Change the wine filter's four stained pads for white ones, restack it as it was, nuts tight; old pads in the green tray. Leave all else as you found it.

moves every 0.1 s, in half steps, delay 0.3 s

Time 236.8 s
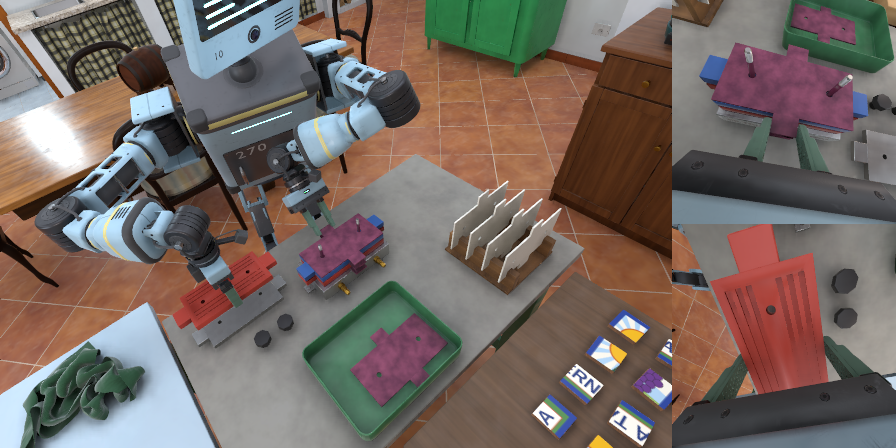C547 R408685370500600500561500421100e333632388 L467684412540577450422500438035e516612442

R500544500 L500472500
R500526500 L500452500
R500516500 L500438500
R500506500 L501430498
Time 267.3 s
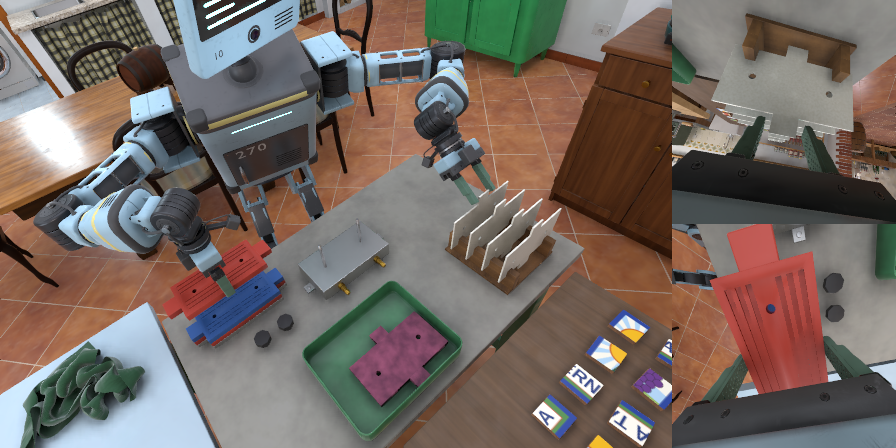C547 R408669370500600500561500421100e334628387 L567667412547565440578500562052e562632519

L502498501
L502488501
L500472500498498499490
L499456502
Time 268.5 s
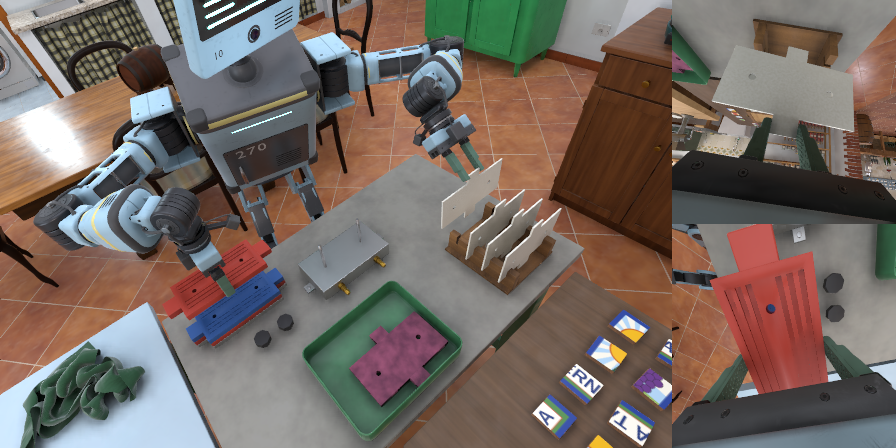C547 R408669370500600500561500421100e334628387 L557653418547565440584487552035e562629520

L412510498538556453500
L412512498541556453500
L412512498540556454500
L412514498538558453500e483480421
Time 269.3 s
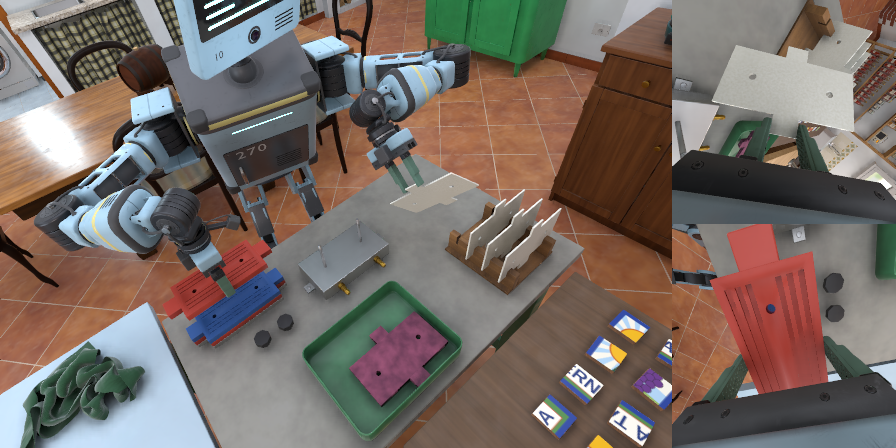C547 R408669370500600500561500421100e334628387 L521658416543570443558430458035e559623492

L412512498537560455500
L412512498536560457500e441462417
Re501500498 L412512498538562458500e433454421
L412512498538562458500e427440431
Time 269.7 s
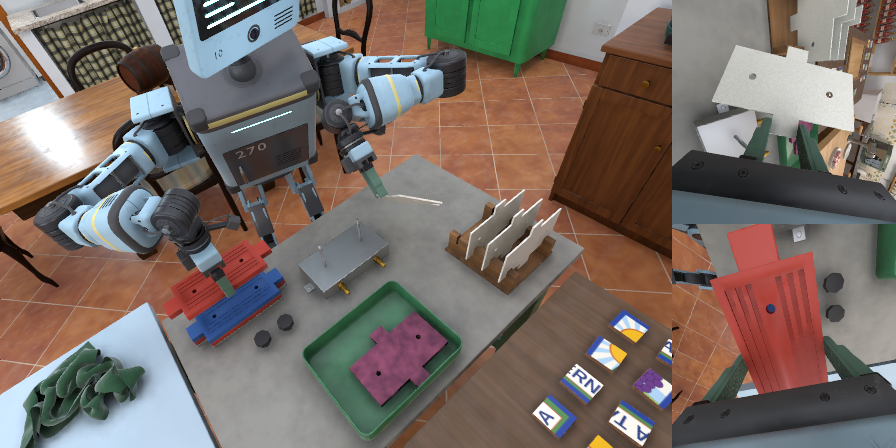C547 R408669370500600500561500421100e334628387 L501660414542572445507437423035e550618472

L414512499535560458500e418446435
L417510498534558460500e416460441
L424512498532554463500
L440514498525544471500
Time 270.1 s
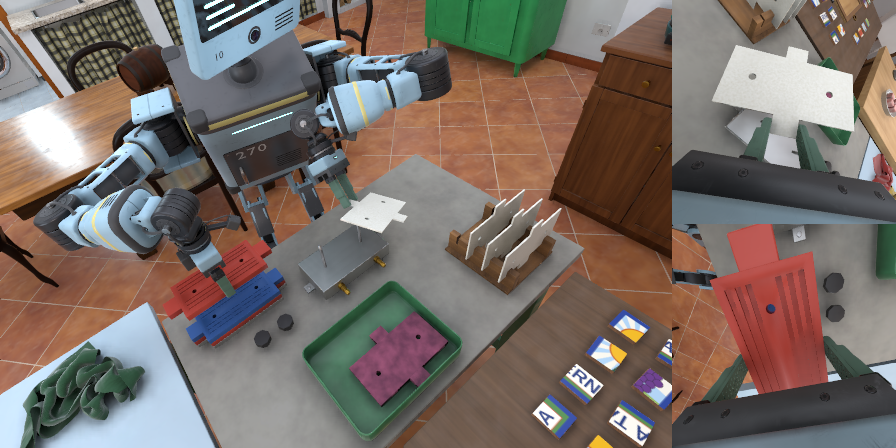C547 R408669370500600500561500421100e334628387 L482663413540575447452468418035e534606456

L458520500518532478500
L477526500509518489500
L491526499504506498500
L500516500
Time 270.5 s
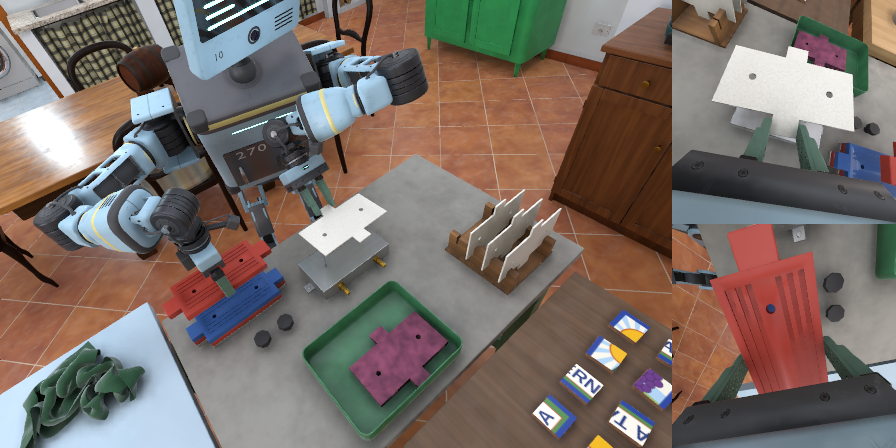C547 R408669370500600500561500421100e334628387 L468666413540576450423498436035e520603447

hold
hold
hold
L500504500501500498500
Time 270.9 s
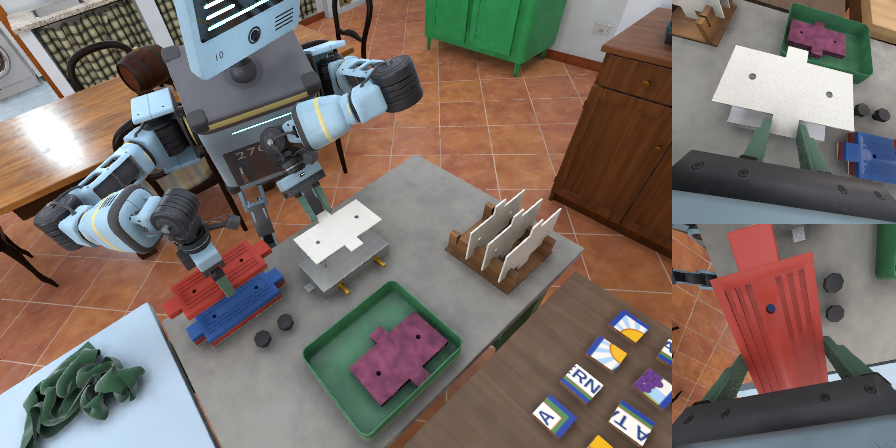C547 R408669370500600500561500421100e334628387 L467670412540577450422500438035e519605445

L500508500
hold
hold
hold
L502502501
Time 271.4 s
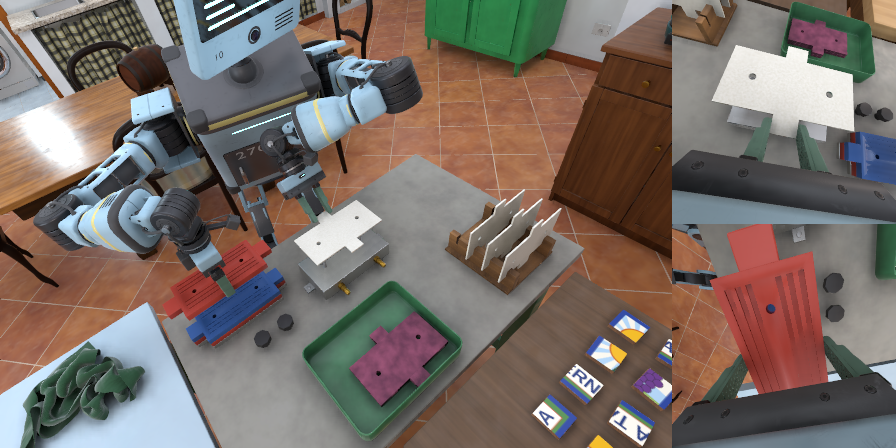C547 R408669370500600500561500421100e334628387 L467671412540577450422501438035e518606445

L502504501
L502508501
L500510500
L500508500
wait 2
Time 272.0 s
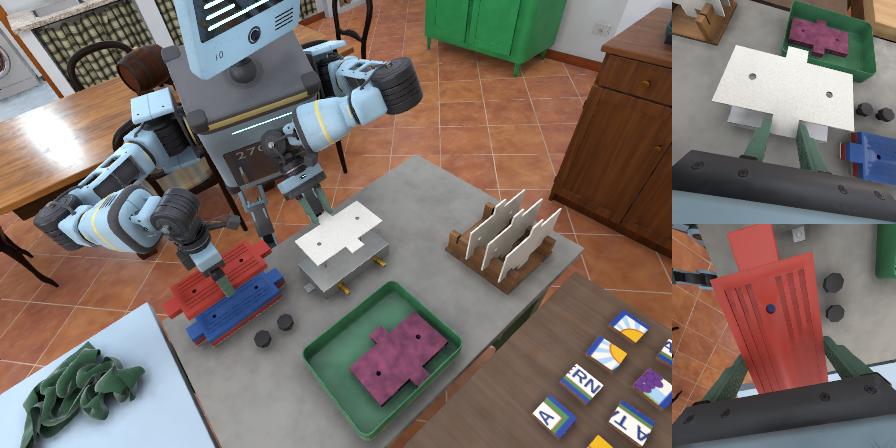C547 R408669370500600500561500421100e334628387 L467672412540577450422501438035e518607444

hold
L500510500
L500524500
L500538500
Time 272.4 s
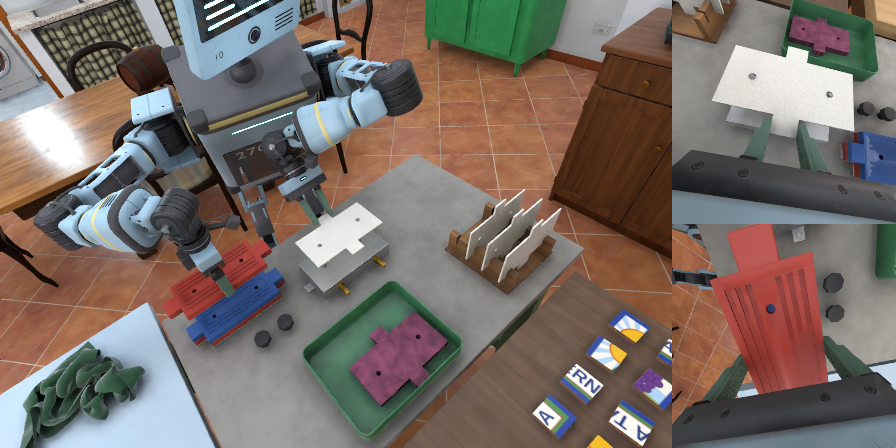C547 R408669370500600500561500421100e334628387 L467673412540577450422501438035e518607444

L499550502
L499556502
L500554500
L500548500
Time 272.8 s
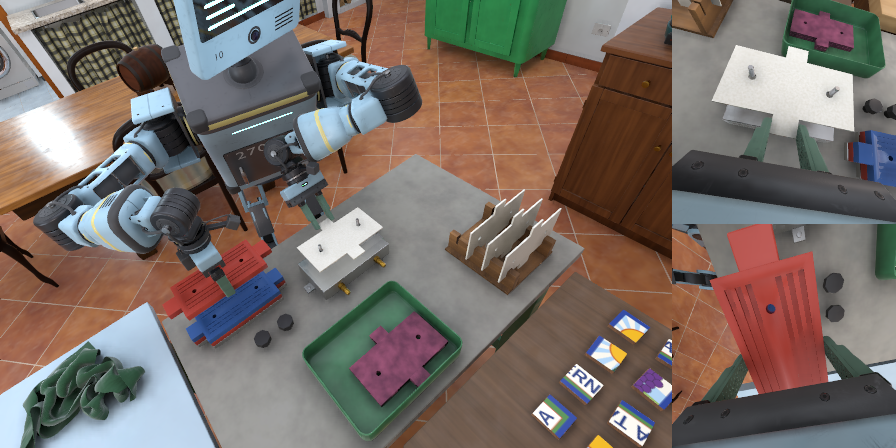C547 R408669370500600500561500421100e334628387 L467681412540577450422501438035e517612442

L499540502
L499528502
L500516500
hold
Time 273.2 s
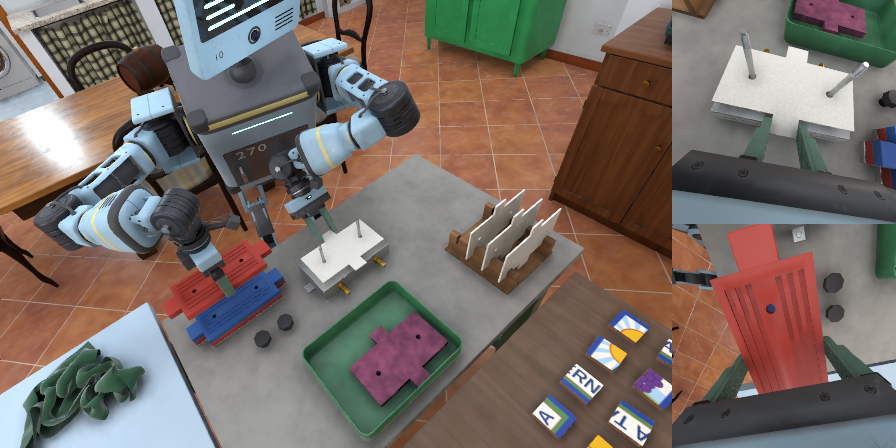C547 R408669370500600500561500421100e334628387 L467692412540577450422501438035e516619440

L500502500500500500517
hold
hold
hold
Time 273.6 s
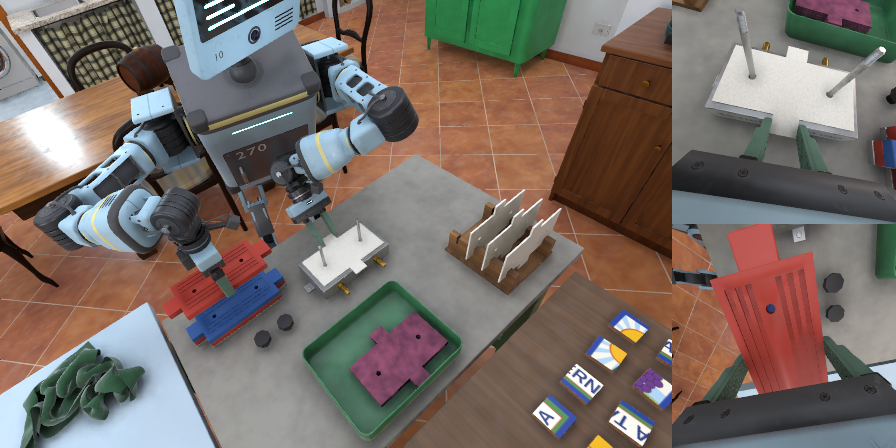C547 R408669370500600500561500421100e334628387 L467694412541576450422501438039e515621440

L499498502e496492500
L496490507
L490478513
L487462520498496503500
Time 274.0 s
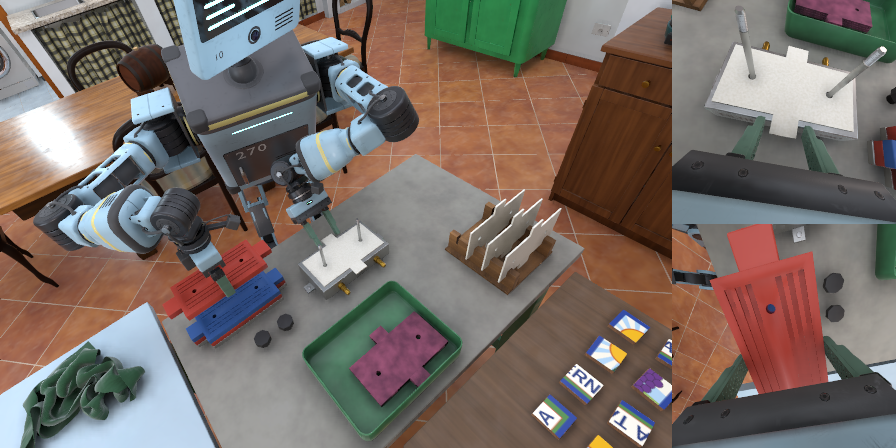C547 R408669370500600500561500421100e334628387 L467694413541577450422501438052e515620440

L492450524494490506500
L517452511489480514500
R503498502 L544458494481466523500
R515498507 L569458479473452533500
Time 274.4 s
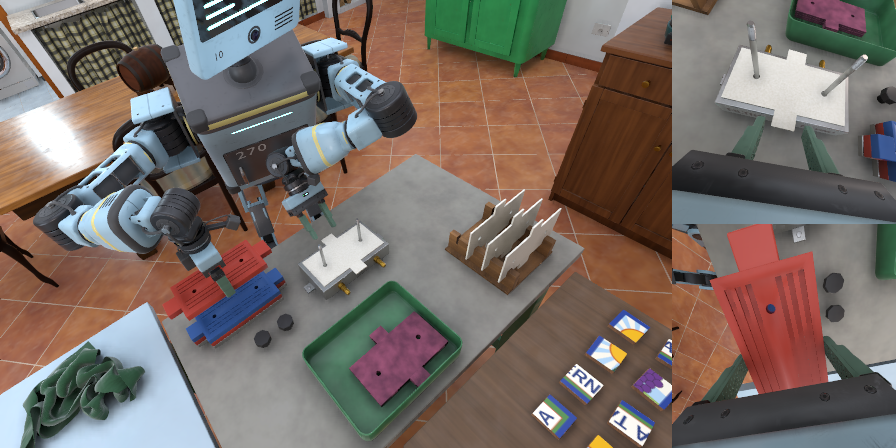C547 R408669370500600500561500421100e334628387 L465686416541576450424498435052e514616440

R528496512 L586452471466444540500
R552496523 L594450469462440542500
R578494534 L596448470462436542500e585500576
R599494542e588492479 L596452474462438542500
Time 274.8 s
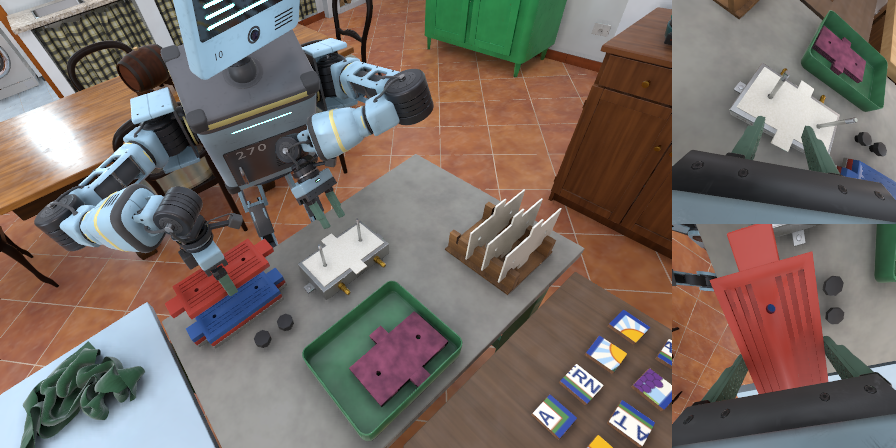C547 R411669371500600500561500421100e336628386 L479676413540575448453468418052e531615451

R608492546e602488483 L595454476462438542500
R614490547498500499500e605488490 L596458482463438545500
R612496548e605492497 L596466486463440545500
R613492549e612488506 L595468491460440546500
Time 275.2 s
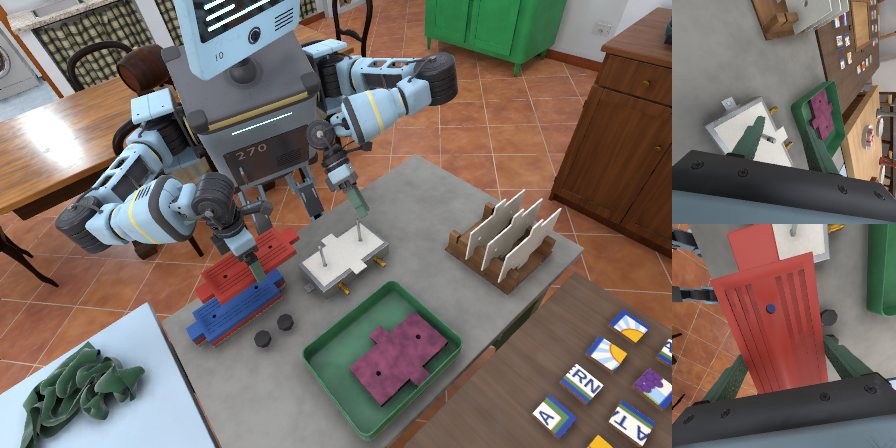C547 R431668380500600500561500421100e355626382 L500665408542572445508437423052e547616468

R611494549e609490513 L595474495462442547500
R609492548e607492521 L599478500462442547500
R604494545e598492528 L597484506460442546500
R587500537e585496529 L597486511459442547500
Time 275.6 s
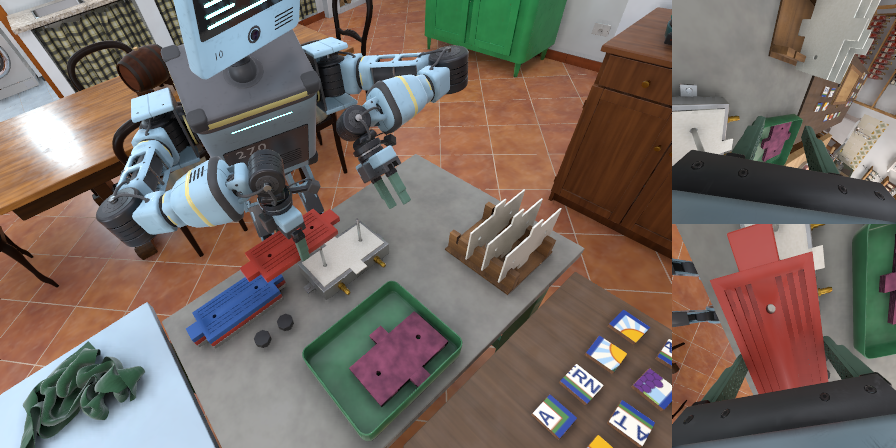C547 R456667391500600500561500421100e380624384 L521659406543570443560431460052e557621486

R567508529e560500525 L595490514461442549500
R535518515 L595492517461444549500
R511524505 L594494516460446546500
R500518500 L581496513466452540500
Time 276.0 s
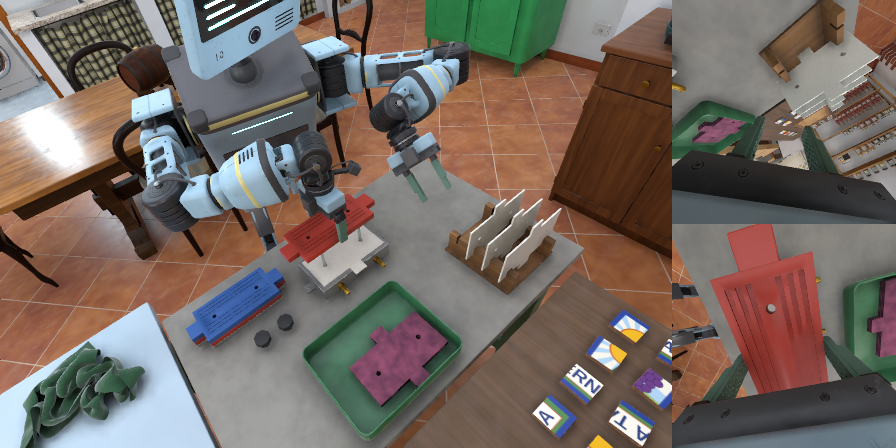C547 R475667400500600499561500421100e399624390 L543656409544568441588454513052e562626504

L567500509473460533500
L557508500480470525500
L548516490485480517500
L534520483492490509500
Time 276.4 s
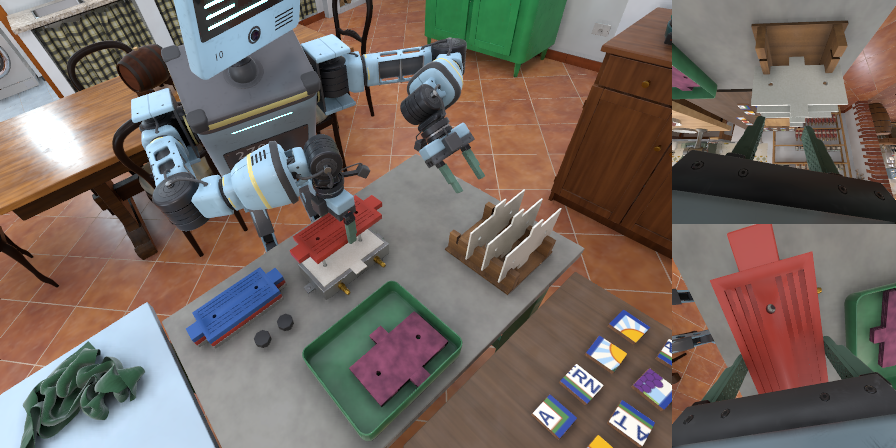C547 R476671400500600499561499421100e400625390 L561655412546565440584489553052e562629516

L520518482
L507510488
hold
L499500502
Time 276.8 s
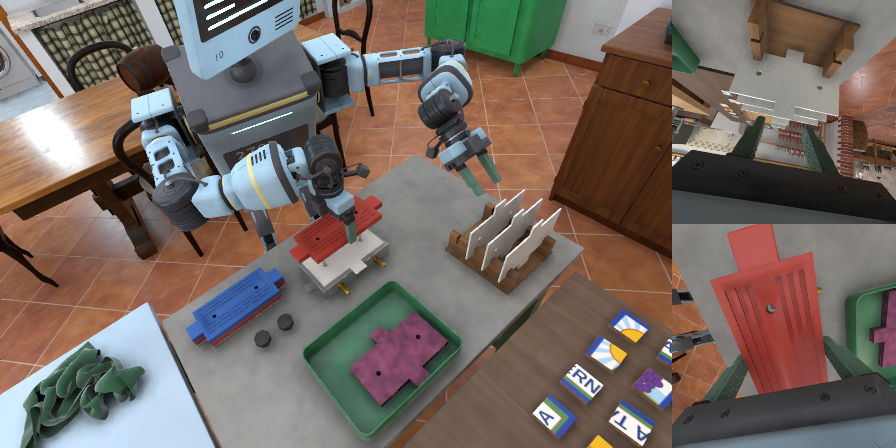C547 R476671400500600499561499421100e400625390 L569659409547565440579500561052e562630517

R500498500
L500502500
R500502500 L504506493
R500506500 L509514489500498500500
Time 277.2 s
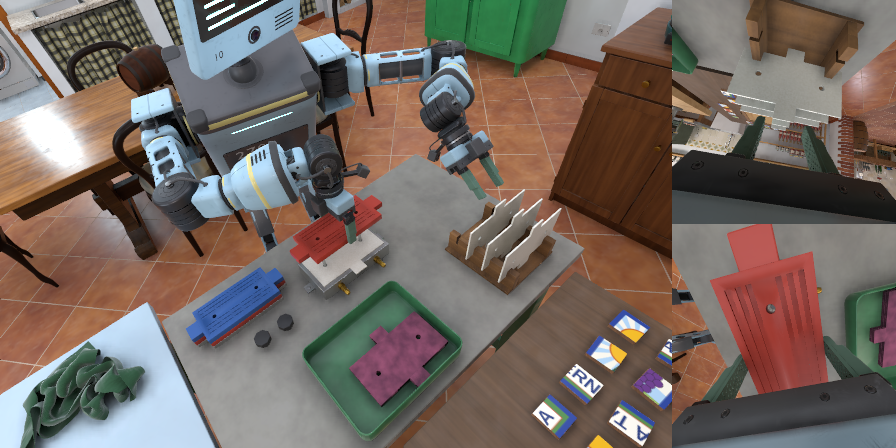C547 R476671400500600499561499421100e400625390 L569659409547565440579500561052e562631516

R501506498 L514524481
R501506498 L517530476e499500478
R500510500 L516526477e499502483
R499512502 L511514486e498506487
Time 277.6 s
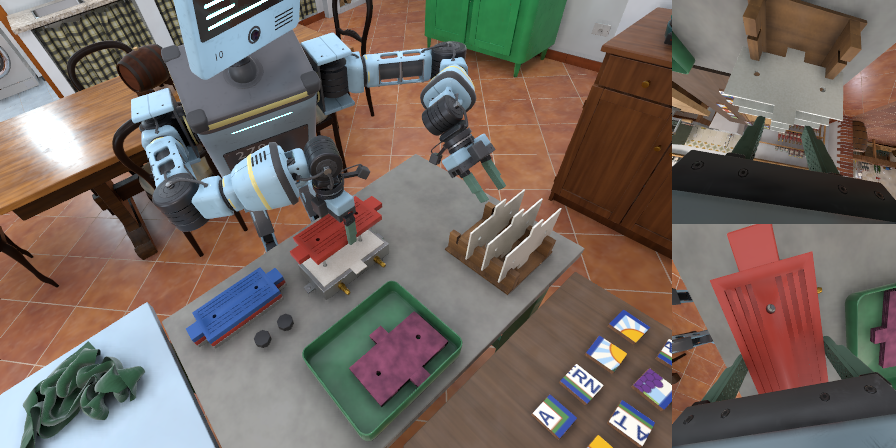C547 R476672400500600499561499421100e400626390 L571662407547565440579500562052e562632514

L504508493e500502493
hold
R500496500498502499500
hold
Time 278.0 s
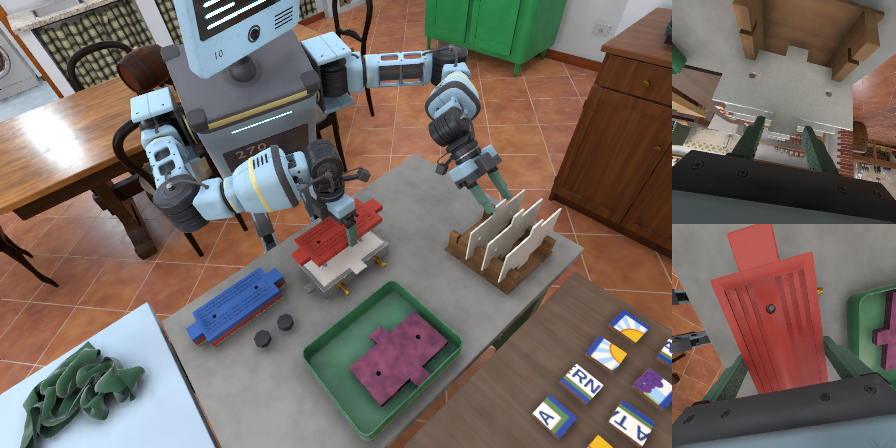C547 R476674400500600500561500421100e400627390 L574667403547565440579500562052e562632511

R498500499500500500500
L500500500501500498477
hold
hold
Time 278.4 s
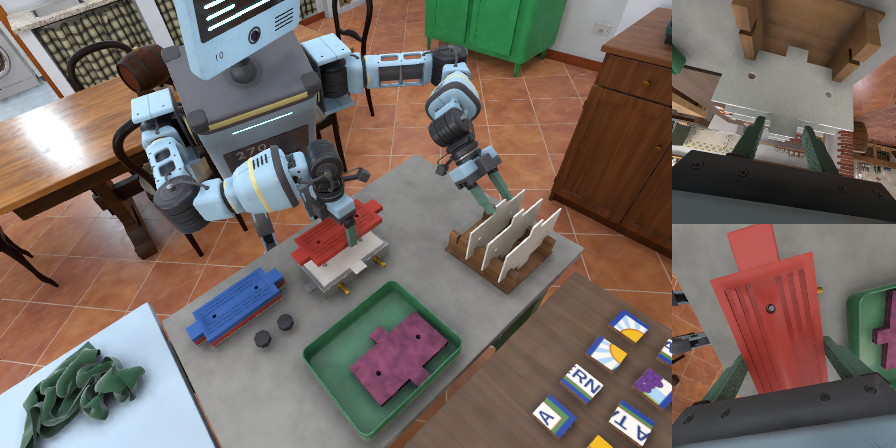C547 R476674400501600499561499421100e400627390 L574666403547565440579500562052e562632511

hold
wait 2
R502508501 L500500500500500500490
R502520501
R500536500
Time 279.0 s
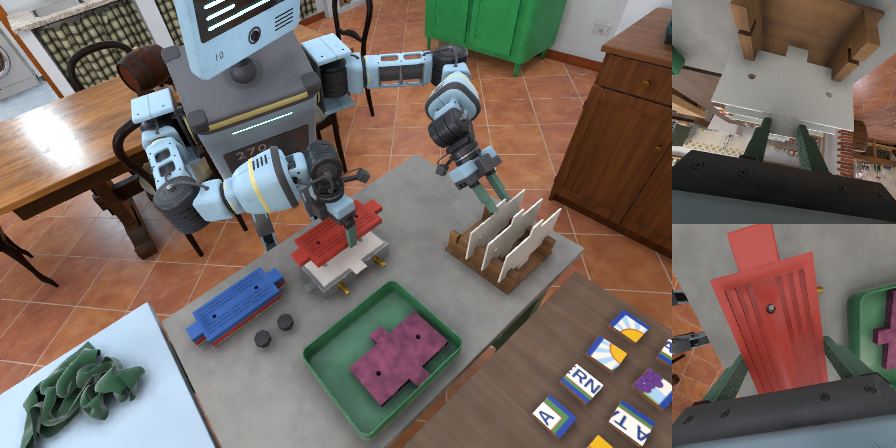C547 R476674400500600499561499421100e399627390 L574666403548564440579499562035e562632511

R500548500 L500498500
R500554500 L500486500
R500552500 L500472500
R500544500e497518501 L499456502
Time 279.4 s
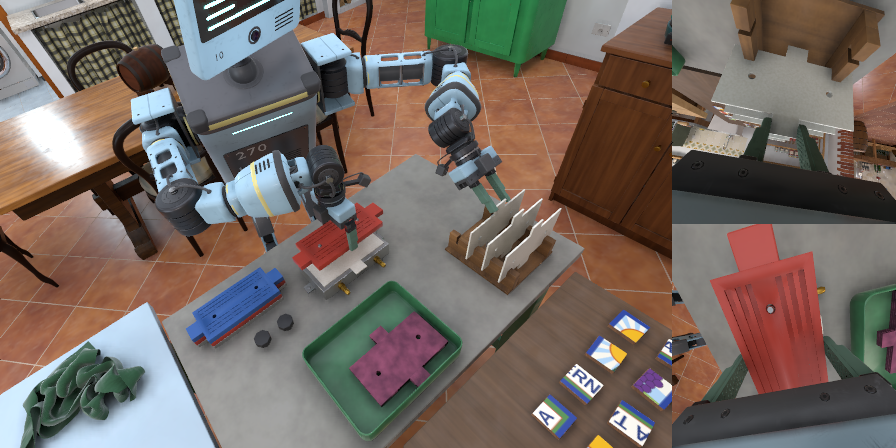C547 R476680400500600499561499421100e399632390 L574666403548564440579499562035e562632511

R500536500e499512502 L495444509
R500524500 L478450529
R500514500 L459468547501502498500
L447484547507510493500
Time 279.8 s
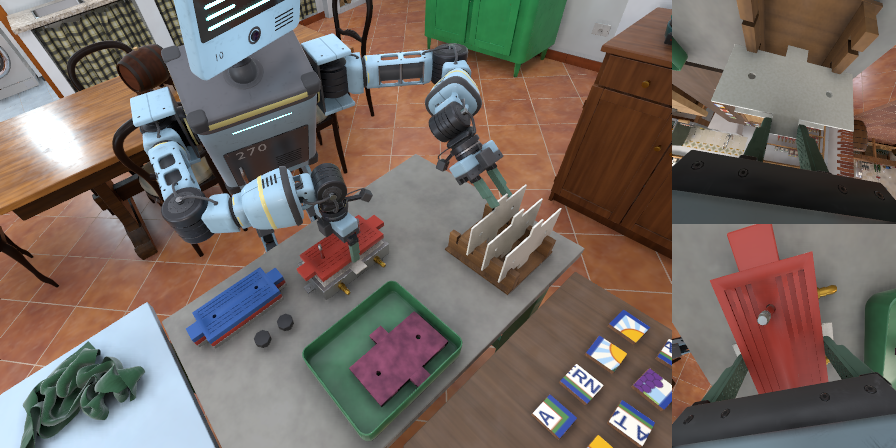C547 R476691400500600499561499421100e399637390 L574659403548564440579499562035e562629511

R500502500500500500510 L443494535515518483500
R500502500 L435502518523530474500
L426508509530542467500
L418510503535550458500
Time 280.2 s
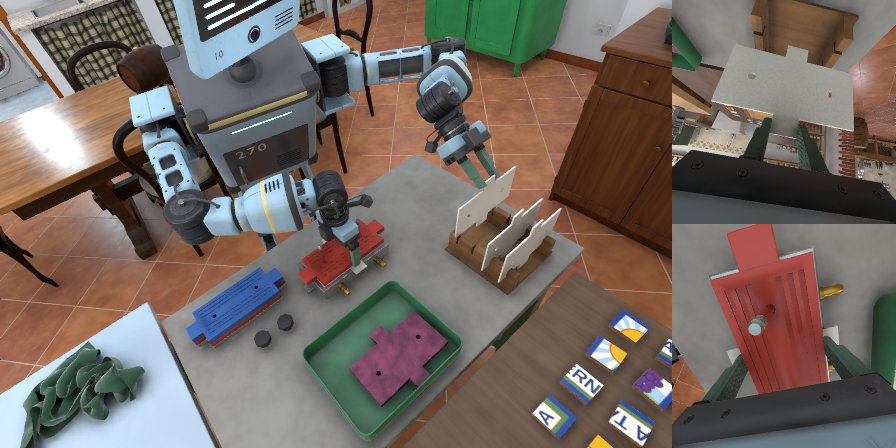C547 R476694400500600499561499421100e399638391 L564653412547565440582494558035e562628517

R500498500 L410512501538556453500
R500486500 L406512501541558453500e495482440
R498472499 L406514501541558453500e492480434
R490450496 L406512501539558451500e487480426
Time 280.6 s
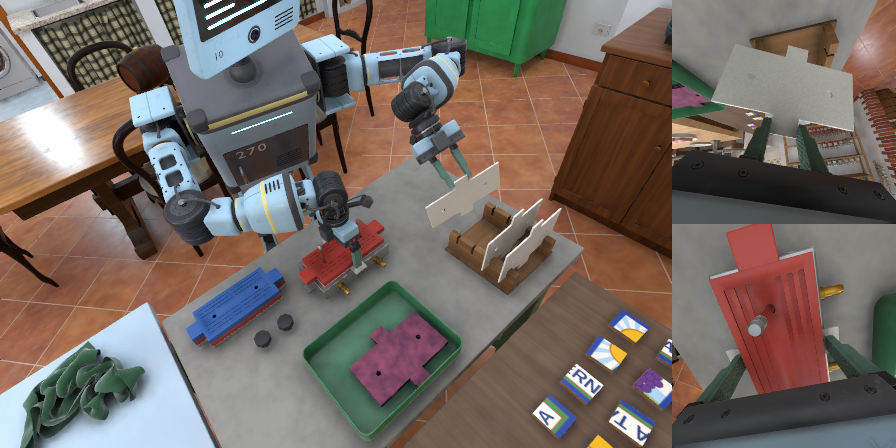C547 R476694400501600499561499421110e399638391 L547654414545567441589460523035e562627510

R476436490 L406512501539560451500e482476423
R444456477 L406512501539560451500e473472415
R413484463 L407514502540560454500
R394500455e396502471 L406514501540560454500
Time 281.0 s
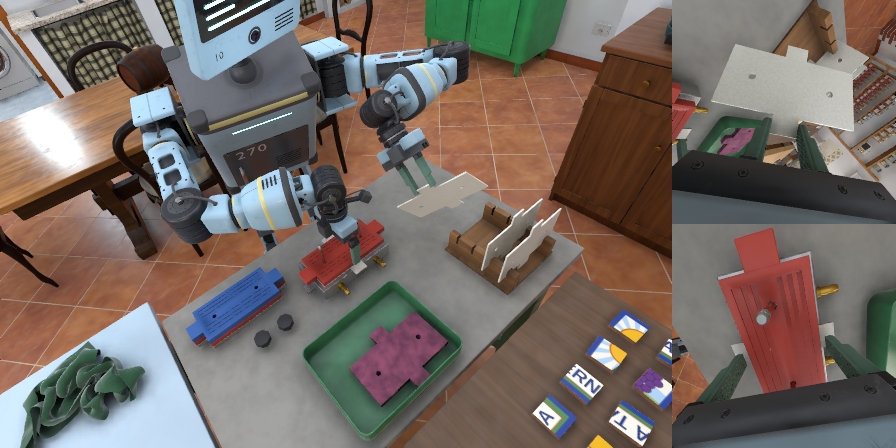C547 R475686400501600499561499421110e397633389 L527657413543569442567432469035e559622494

R390502453e389498478 L406510501537562455500
R388506452e391502487 L407512502537562455500
R390506453e388504494 L409514503537562455500
R390504453e390502503 L407512502536562457500
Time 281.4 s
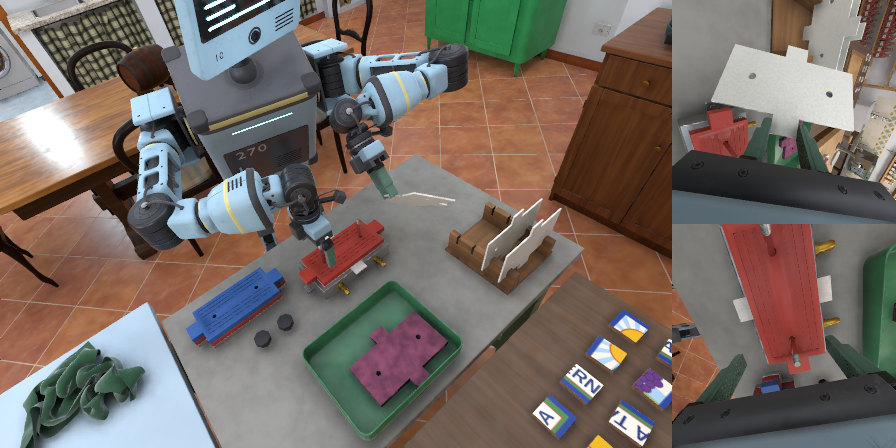C547 R456682391501600499561499421110e375632383 L506660413542572445517434427035e551615474

R390502453e395500510 L407512502536562457500
R390502453e402500517 L412512502536562457500
R396504455e409500521 L419512502534558460500
R414510464502500501500e428500521 L433514501528546470500
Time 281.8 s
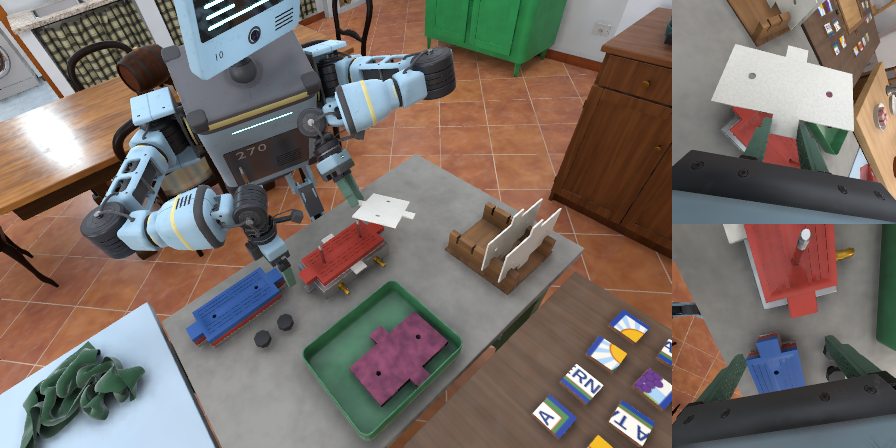C547 R432683380501600499561499421110e351633383 L486662413540574447461461417035e535608457

R436516474 L452520501520532479500
R467522484 L476524501510518487500
R490528494499500502500 L493528500
R499516497 L500518500
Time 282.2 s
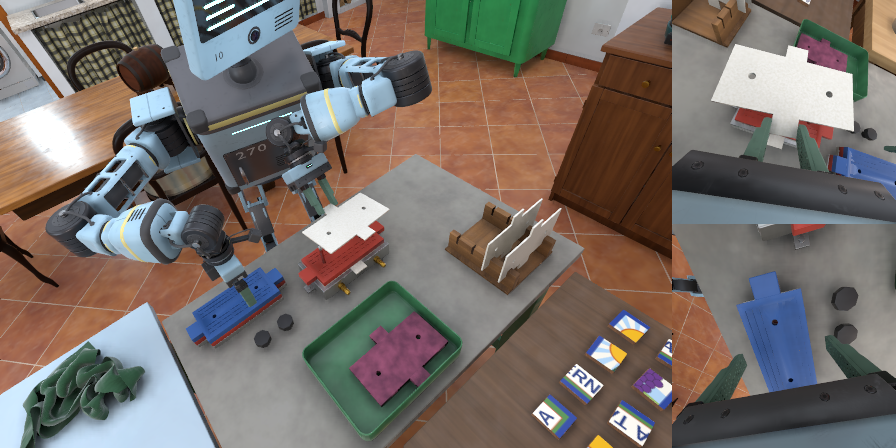C547 R411685371501600500561500421110e334633387 L469665413540576449425495434035e521605447

hold
R499500502
hold
R500502500
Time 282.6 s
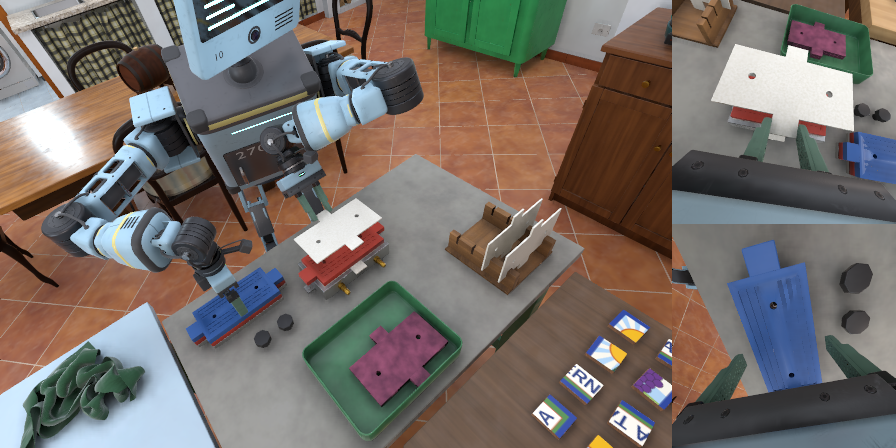C547 R408689370500600500561500421110e333635388 L467670413540577450422500438035e519607445

R500508500 L501502498
R502516501 L501506498502502501500
R502528501 L501508498
R500536500 L501508498
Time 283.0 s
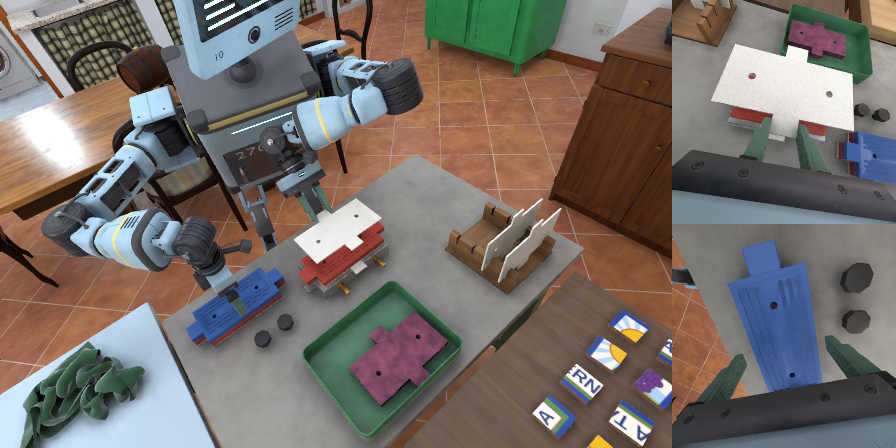C547 R408689370500600500561500421110e333635388 L467670413540577450422500438035e519607445

R500532500 L500510500
R500522500 L499512502
R500510500
L500502500
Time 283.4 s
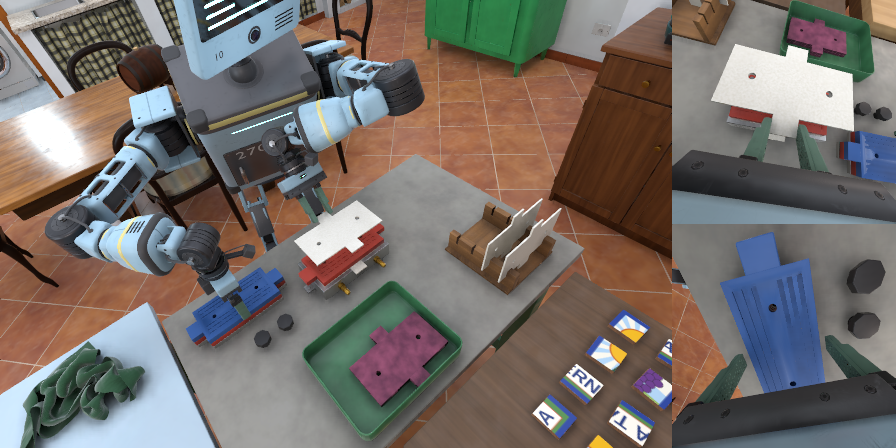C547 R408696370500600500561500421110e333638388 L467672412539577450421500439035e519608445

R500500500
R500500500500500500480
hold
hold
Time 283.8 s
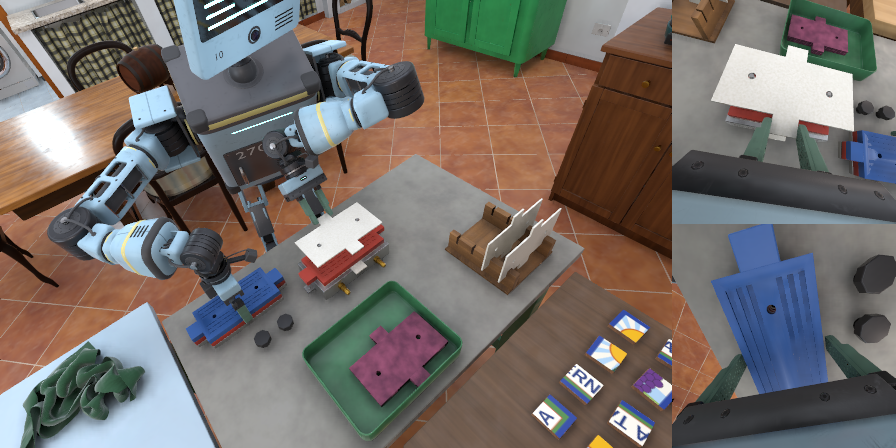C547 R408698370500600500561500421110e333639388 L467673412539577450421500439035e519608444

hold
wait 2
L500512500
L502526501
L502542501
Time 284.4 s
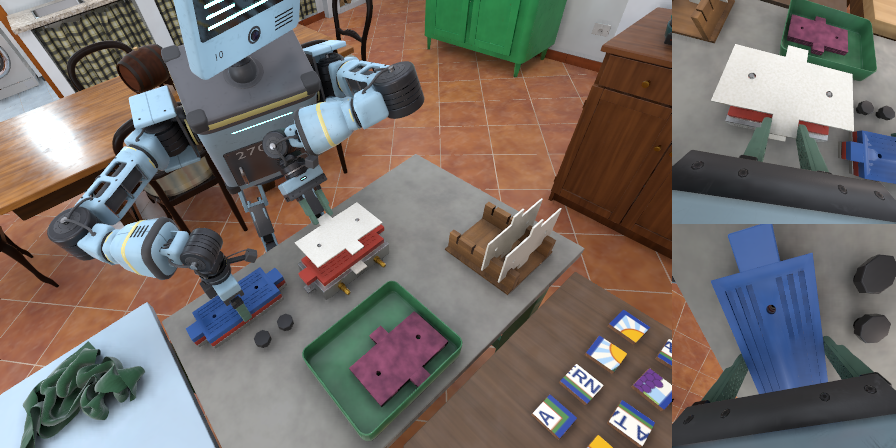C547 R408698370500600500561500421100e333639388 L467673412539577450421500439035e519609444

L500552500
L499552502
L499544502
L500530500
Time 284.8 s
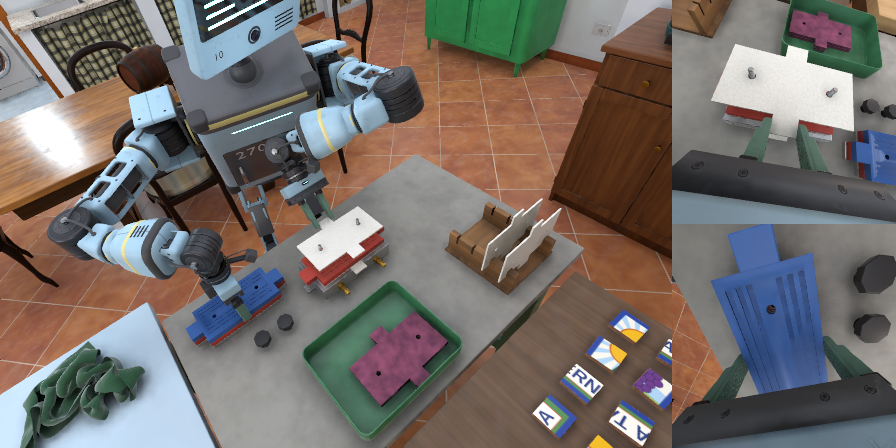C547 R408698370500600500561500421100e333639388 L468680412539577450421500438035e518614443

L500518500
L500508500
L500502500500500500517
hold
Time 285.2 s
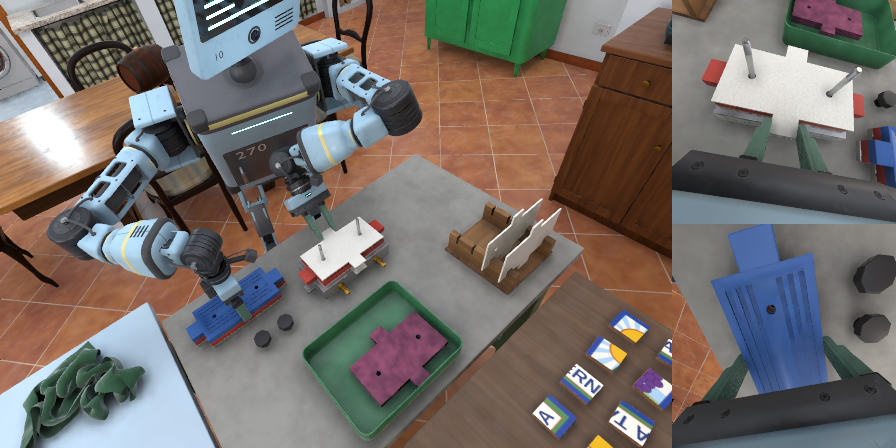C547 R408698370500600500561500421100e333639388 L468688412539577450421500439035e517619441

hold
hold
R500498500
R500488500
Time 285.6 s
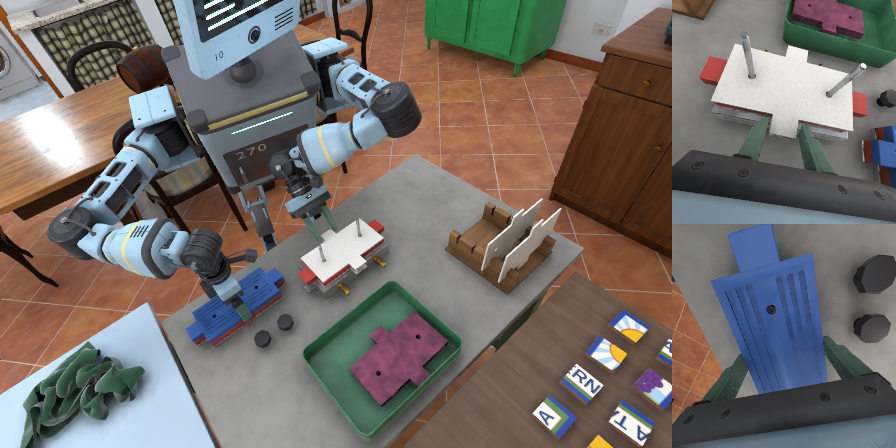C547 R408698370500600500561500421100e333639388 L467689412540577450421500439052e517619441

R500472500 L499500502
R502446501 L496490507
R500424500 L489478514500498500500
R499410502e502458497 L489462521498496503500
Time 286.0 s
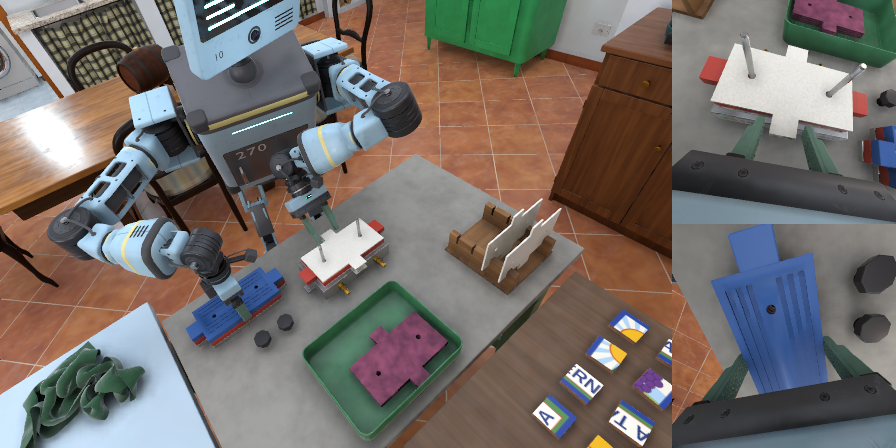C547 R408696370500600500561500421100e333638388 L467689412539577450421500439052e517619441

R503406502e505454496 L496454526494490506500e494456506
R518412509e520460491 L519458514489478514500e514444516
R539426517e539466486 L547468501482466522500
R571454530e564474481 L576470491473454533500
